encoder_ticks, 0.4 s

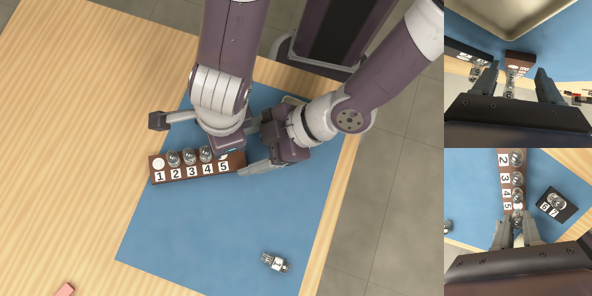R joints 6 45 21 85 0 28 -128, 494 -238 92, 1 0 -100, -85 -53 -1, 21. L joints -33 51 57 40 107 25 -134, 487 -197 40, 27 -65 -71, 92 39 -1, 64. Torso joints 823. Camera 691 -184 756, -27 -7 -96, -24 97 -1
2120,2561,2291,3014,2043,2365,591,21,1670,2630,2696,2502,3265,2327,525,64,823

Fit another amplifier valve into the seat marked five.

2119,2600,2300,2991,2043,2340,597,0,1670,2683,2694,2456,3277,2328,512,64,823
